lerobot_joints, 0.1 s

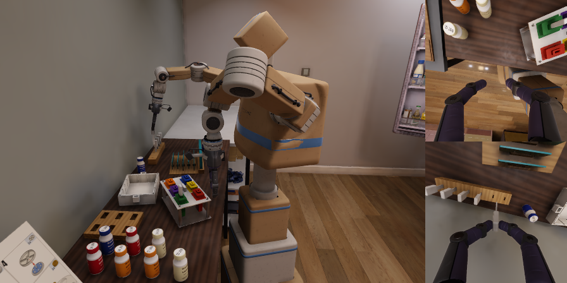R joints 108 57 -114 65 -73 10 12, 471 -537 210, 22 -1 -98, 6 100 0, 6, tips 0 -12 145, 0 10 146. L joints 126 33 -121 137 -62 13 -86, 278 234 221, -1 0 -100, -9 -100 0, 34, tips 0 26 146, 0 -25 146. Torso joints 608. Base. Camera 438 1014 683, -19 -92 -35, -98 20 -1
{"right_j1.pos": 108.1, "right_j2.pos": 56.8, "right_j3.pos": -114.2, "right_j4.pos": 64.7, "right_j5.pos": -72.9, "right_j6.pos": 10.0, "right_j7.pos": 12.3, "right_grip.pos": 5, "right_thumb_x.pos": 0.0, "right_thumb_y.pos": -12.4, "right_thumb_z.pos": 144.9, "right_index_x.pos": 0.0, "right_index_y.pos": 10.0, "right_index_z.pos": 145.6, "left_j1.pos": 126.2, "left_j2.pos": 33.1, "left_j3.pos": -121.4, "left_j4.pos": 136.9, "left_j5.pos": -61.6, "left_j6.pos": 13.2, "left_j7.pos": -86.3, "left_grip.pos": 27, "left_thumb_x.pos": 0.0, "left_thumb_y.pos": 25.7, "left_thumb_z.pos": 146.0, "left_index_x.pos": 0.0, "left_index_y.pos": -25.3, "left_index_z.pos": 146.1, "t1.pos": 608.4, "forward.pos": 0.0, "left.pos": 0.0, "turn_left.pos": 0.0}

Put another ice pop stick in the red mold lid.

{"right_j1.pos": 117.6, "right_j2.pos": 57.0, "right_j3.pos": -118.8, "right_j4.pos": 75.2, "right_j5.pos": -76.0, "right_j6.pos": 12.7, "right_j7.pos": 11.6, "right_grip.pos": 0, "right_thumb_x.pos": 0.0, "right_thumb_y.pos": -1.0, "right_thumb_z.pos": 139.9, "right_index_x.pos": 0.0, "right_index_y.pos": -6.6, "right_index_z.pos": 138.0, "left_j1.pos": 126.2, "left_j2.pos": 33.1, "left_j3.pos": -121.4, "left_j4.pos": 136.9, "left_j5.pos": -61.6, "left_j6.pos": 13.3, "left_j7.pos": -86.3, "left_grip.pos": 28, "left_thumb_x.pos": 0.0, "left_thumb_y.pos": 25.5, "left_thumb_z.pos": 145.8, "left_index_x.pos": 0.0, "left_index_y.pos": -24.7, "left_index_z.pos": 145.6, "t1.pos": 608.0, "forward.pos": 0.0, "left.pos": 0.0, "turn_left.pos": 0.0}
